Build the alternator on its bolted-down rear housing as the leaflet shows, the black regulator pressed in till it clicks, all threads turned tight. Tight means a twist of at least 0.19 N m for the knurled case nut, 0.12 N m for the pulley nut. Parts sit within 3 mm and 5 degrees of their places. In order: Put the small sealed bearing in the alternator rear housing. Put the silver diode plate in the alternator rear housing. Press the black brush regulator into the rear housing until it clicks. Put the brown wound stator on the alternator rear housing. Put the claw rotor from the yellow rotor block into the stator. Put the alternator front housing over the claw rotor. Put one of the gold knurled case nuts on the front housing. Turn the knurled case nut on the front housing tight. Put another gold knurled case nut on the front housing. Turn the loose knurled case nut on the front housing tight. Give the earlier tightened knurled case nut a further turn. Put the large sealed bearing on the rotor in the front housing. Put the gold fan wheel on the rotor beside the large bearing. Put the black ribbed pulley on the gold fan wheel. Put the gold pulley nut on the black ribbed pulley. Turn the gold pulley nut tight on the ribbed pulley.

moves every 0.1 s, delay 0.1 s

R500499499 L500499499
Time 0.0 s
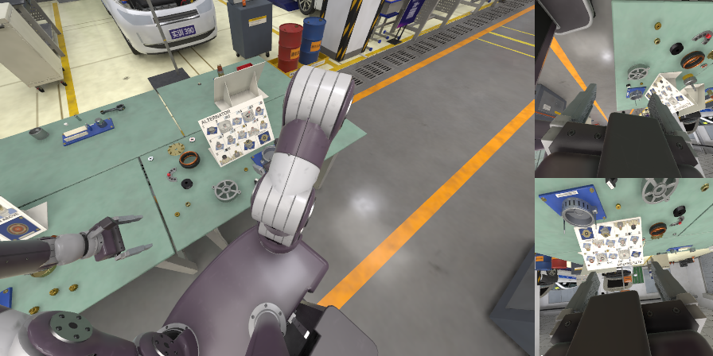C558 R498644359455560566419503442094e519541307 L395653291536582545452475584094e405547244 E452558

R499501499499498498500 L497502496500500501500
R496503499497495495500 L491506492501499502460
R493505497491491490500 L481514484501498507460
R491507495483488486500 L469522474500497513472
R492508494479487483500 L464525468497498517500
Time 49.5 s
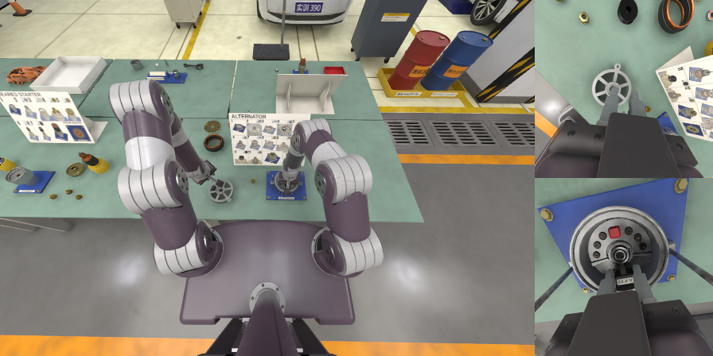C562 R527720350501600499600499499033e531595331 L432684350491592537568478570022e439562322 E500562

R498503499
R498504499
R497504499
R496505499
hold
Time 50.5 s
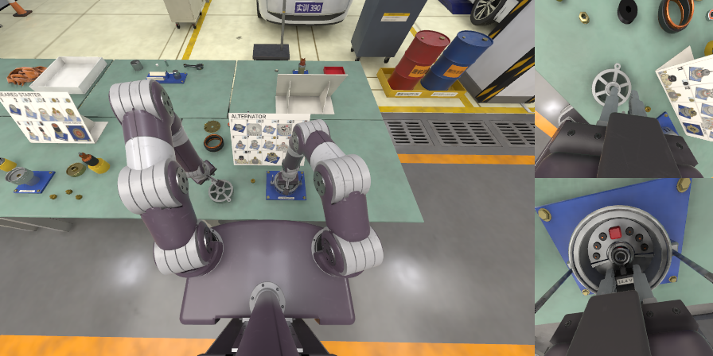C562 R526721350501600499600499499033e530596332 L432684351491592537568478570022e439562322 E500562

R500509498
hold
R499508498
R499505498
R499502498
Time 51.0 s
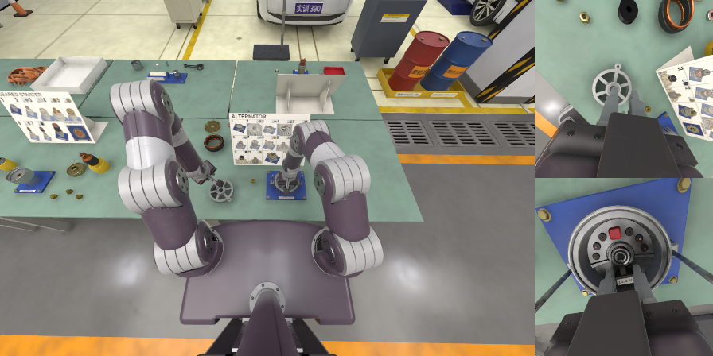C562 R526721350501600499600499499033e531597332 L432684351491592537568478570022e439562323 E500562

R499499498
R499497498
R499496498
hold
hold
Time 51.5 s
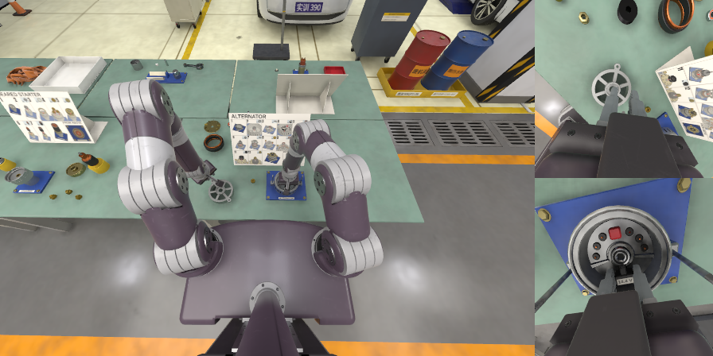C562 R526721349501600499600499499033e530596331 L432684350491592537568478570022e439561321 E500562

R499496498500500501510
R499496498500500501508
hold
hold
hold
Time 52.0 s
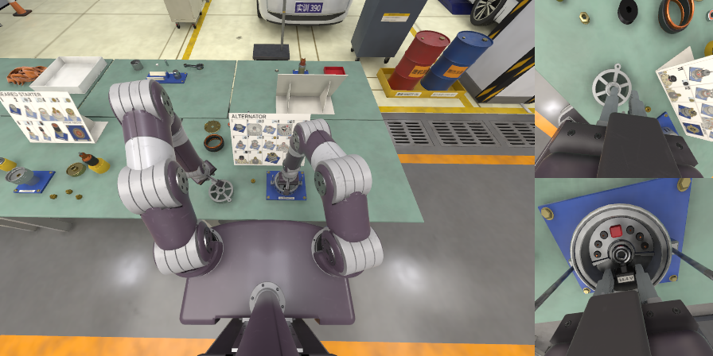C562 R526720349500600499600500499041e531595331 L432684350491592537568478570022e439562322 E500562

hold
hold
hold
R500492499 L500502504501501501500
R500484499 L499505512501502501530
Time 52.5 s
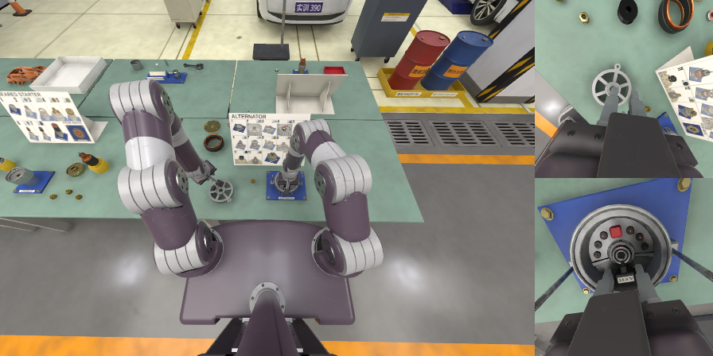C562 R526719349500600499600500499041e531594331 L432685351491592538569478569022e439562322 E500562

R501479499 L498509524501504502500
R503477499501500500500 L498513534502507503500
R512480500504503500500 L498516538502509504500
R524484500507507501500 L497515537502508504500
R538483499515512503500 L498510527502506502500
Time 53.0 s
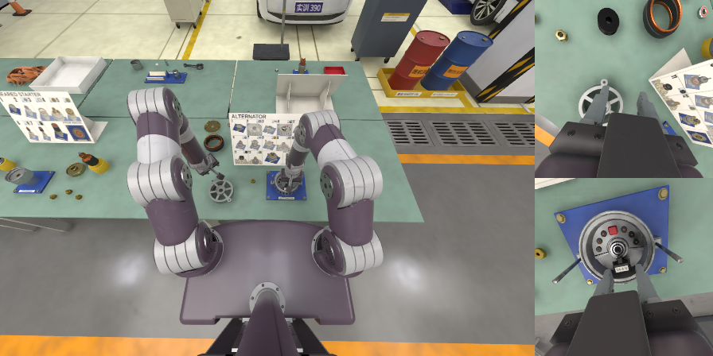C562 R531708349499600505600501494041e536583328 L430693369491591541578481560052e440572329 E500562

R549479497521515503500e536480491 L500505516501503501500e498506504
R555476495519517501500 L500501506501501501500
R557475495512519499500
R554477499509518498500
R548480504508515498500 L500500500
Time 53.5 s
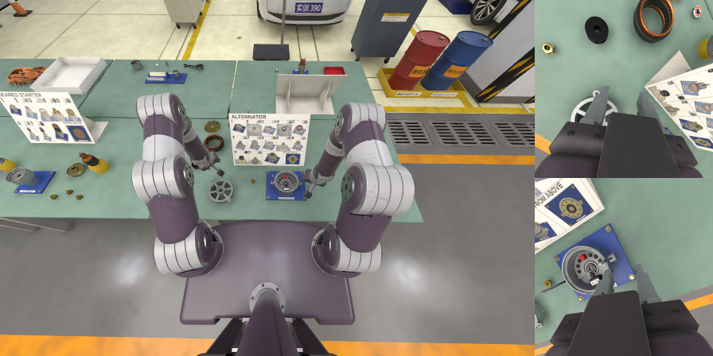C562 R558697349504594533593509465041e555573321 L430694374491590542580481558052e439575331 E500562

R536486504506511498500
R523492502503507498500
R511495501501504499500
hold
hold
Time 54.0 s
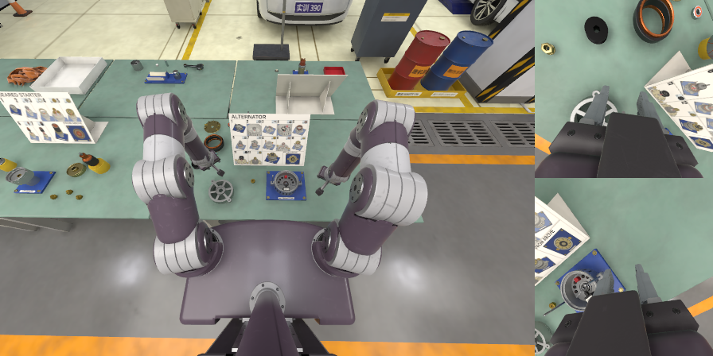C562 R570692350509592538589510455041e562570318 L430695374491590542579481558052e439575331 E500562

hold
hold
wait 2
L499499499
hold
hold
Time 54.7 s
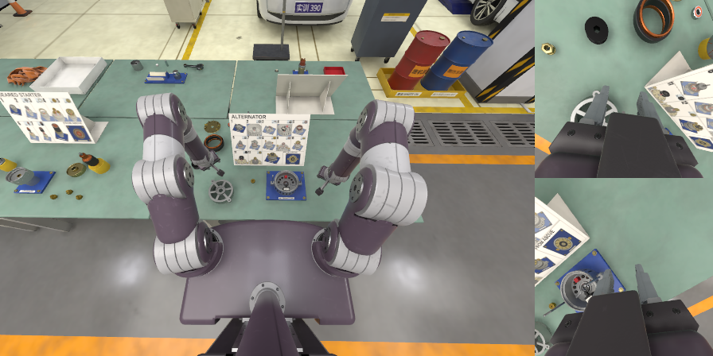C562 R569692350509592538589509455041e562570318 L429695374491590542579481558052e439575331 E500562

hold
B503501500
B512504500
B525508500
B538512500
B547515501
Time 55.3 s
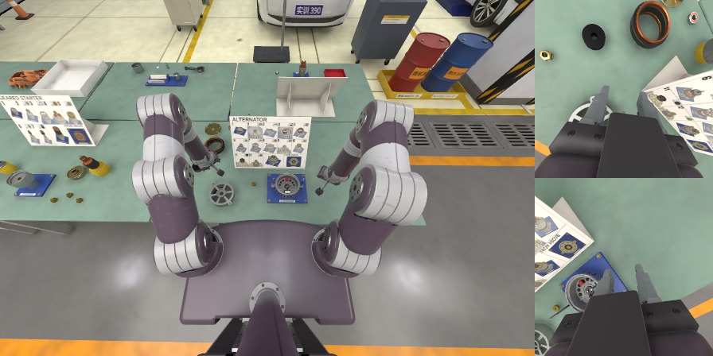C562 R569692351509592538589510455041e561570321 L429694375491590543580481557052e438576334 E500562

B552517501
R499500501 B554517500
B552517500
B546515501
B538512501
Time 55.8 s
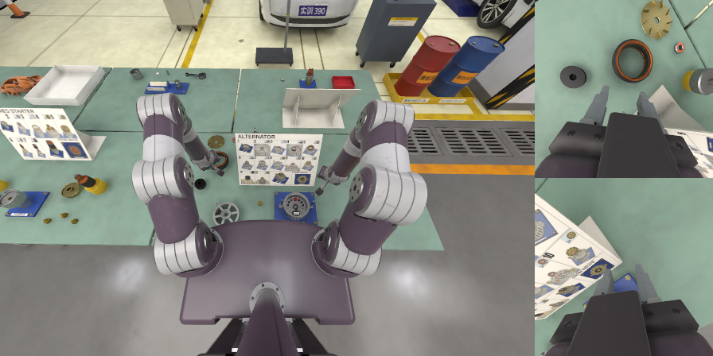C562 R570693349510592537589509455041e562570317 L430695373491590542579481558052e439575329 E500562

B527508500
B513504500
hold
hold
hold
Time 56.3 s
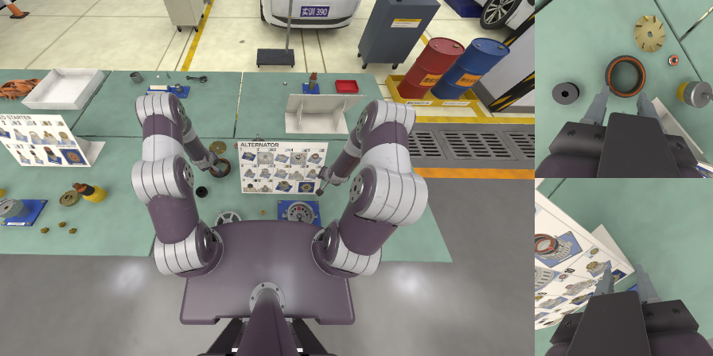C562 R569692349509592538589510455041e562570318 L429694373491590542579481558052e439575331 E500562

hold
hold
hold
hold
hold
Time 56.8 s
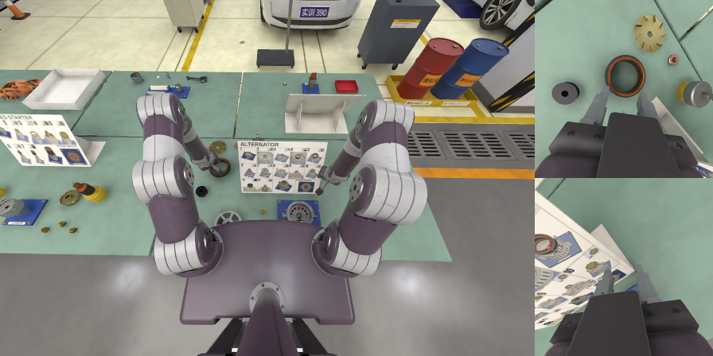C562 R570693350509592538589509455041e562570318 L430695373491590542579481558052e439575330 E500562

L501502504497501500500
L502507512493502499500
L503514518488503498500
L504519521483505498500
L504518520480505497500
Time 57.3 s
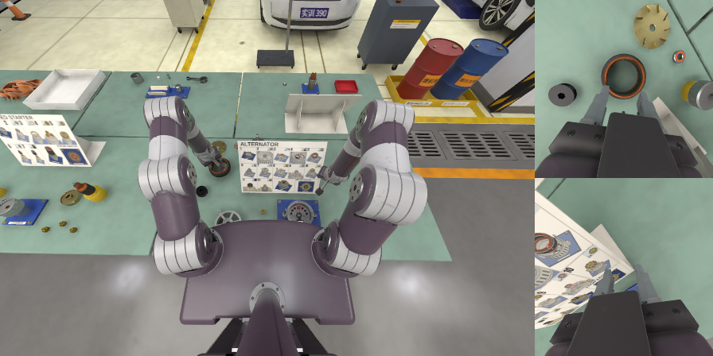C562 R569693350509592538589509455041e562570318 L431701381495597526582489556052e440583335 E500562

L504515518480504497500
L503513514484503497500
L502512509489502498500
L501512504495501499500
L500512500
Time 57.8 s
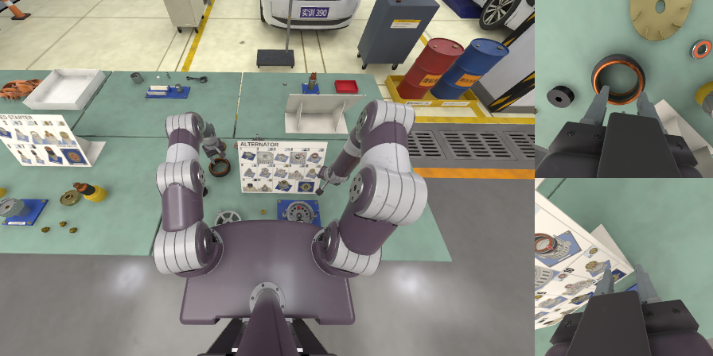C562 R569693350509592538589509455041e562570318 L432709388500600500585500553052e440601340 E500562

L500507499
hold
hold
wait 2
L497505495
L494512491
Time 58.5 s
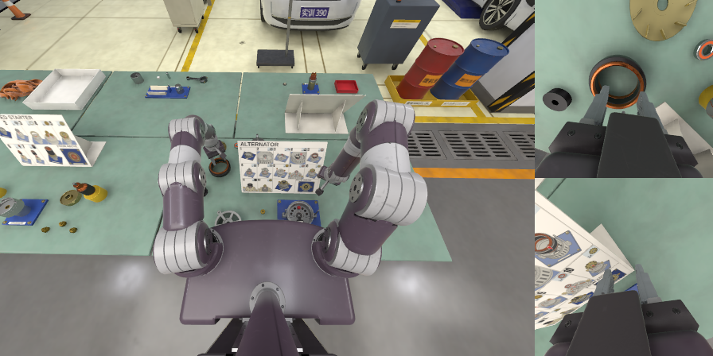C562 R569693350509592538589509455041e562570318 L432711388500600501585500553052e440603340 E500562

L495520491499500500500
L497526495
L499523498
L500514499
L500506499
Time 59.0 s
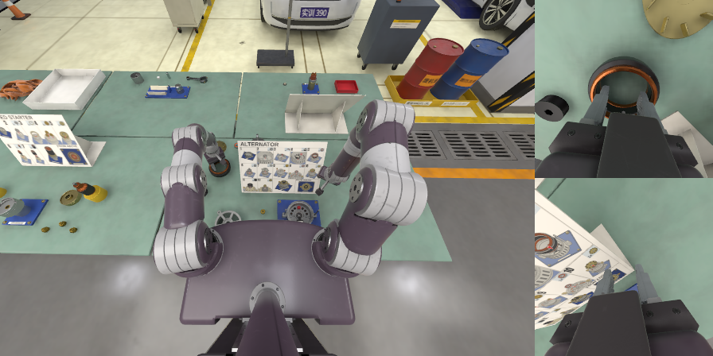C562 R570693350509592538589509455041e562570318 L430723385500600499584500553052e439613340 E500562

L500501499501500501540
L500498499501500501540
L500497499500500500540
L500498499500500500540
L500499499500500500540
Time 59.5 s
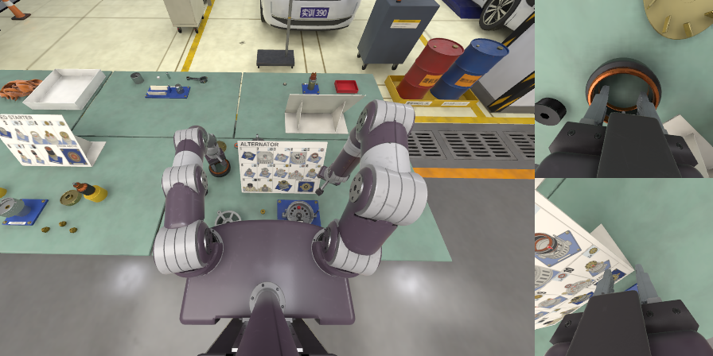C562 R569693350509592538589509455041e562570318 L430723385500600499584501554052e439613340 E500562

L500499499500500500537
hold
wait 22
L500491500
L500481499502500500500
L501464497508500501500
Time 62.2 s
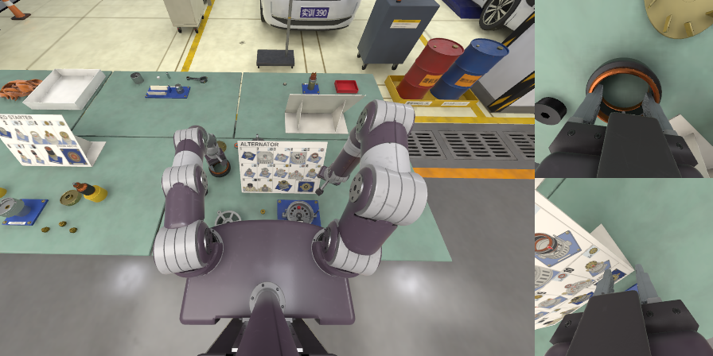C562 R570693350509592538589509455041e562570318 L430722385500600500584500554072e439609340 E500562

L504451489515500502500
L508445480523500504500
L512448470526500504500
L518453462519502503500
L522459459509503501500
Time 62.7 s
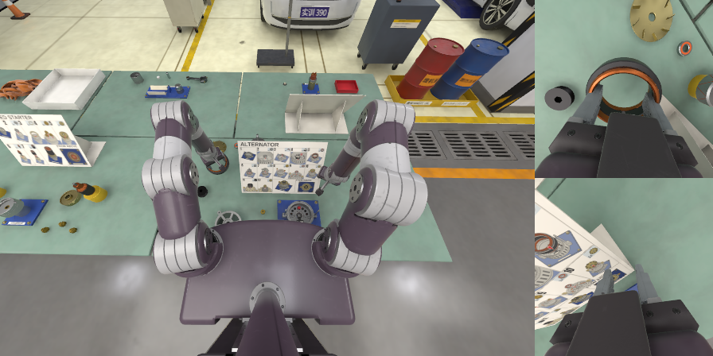C562 R570692350509592538589509455041e562570318 L434698375494593537585486551072e442575331 E500562

L529466459502505500500
L536472461498508499500
L544476466497512499500
L551479474498515500500
L557484485499517500500
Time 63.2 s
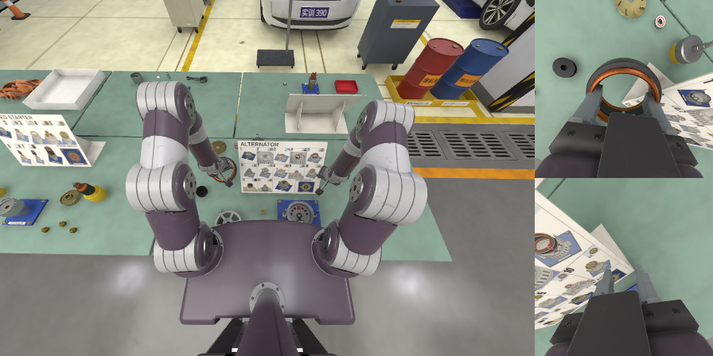C562 R570693350510592538589509455041e562570318 L453682355500592540592484536072e456559320 E500562

L561488494500518499500
L562491500501518499500
L563492502501518499500
L560493501501517499500
L554492501502515498500
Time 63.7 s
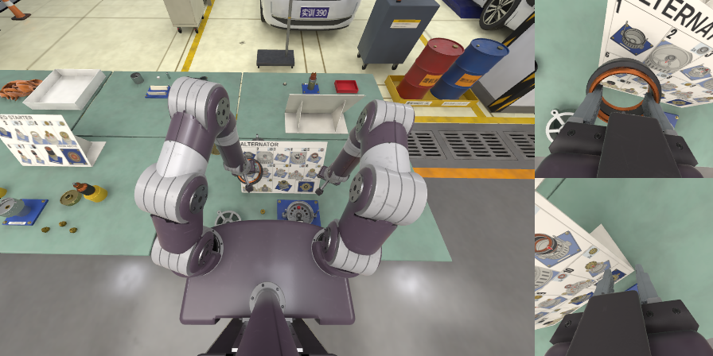C562 R569693350509592538589509455041e561570318 L483678352512592538598484508072e471557315 E500562

L539493500501510499500
R499499499 L524494499501506499500
L512495499501503499500
L504496500
hold
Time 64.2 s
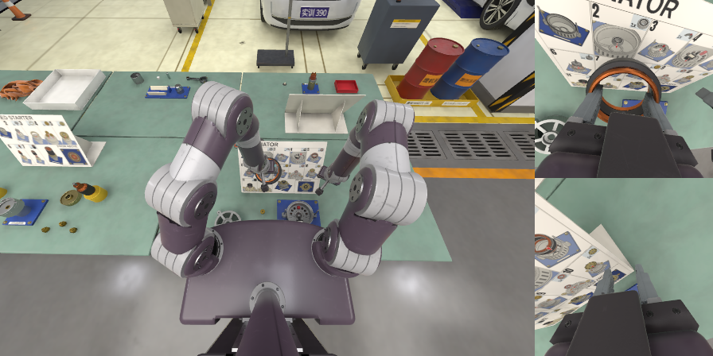C562 R569693350509592538589509455041e561570318 L501677352519591536598483491072e480557312 E500562

hold
hold
hold
B499499500
B498498500
B497497500
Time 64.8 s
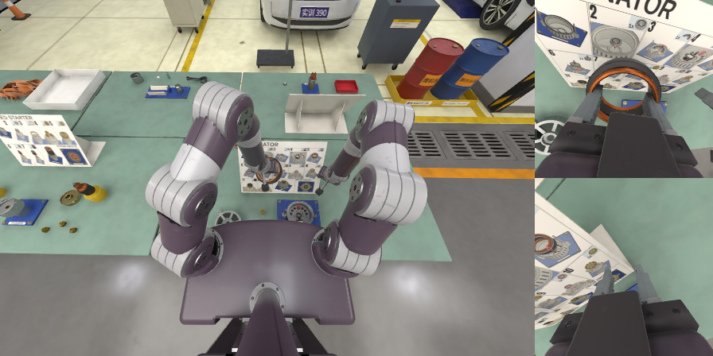C562 R569693350509592538589509455041e562570318 L502677353519591536598483491072e481558312 E500562

B496496500
B494494500
B494494500
B494494500
B493493500
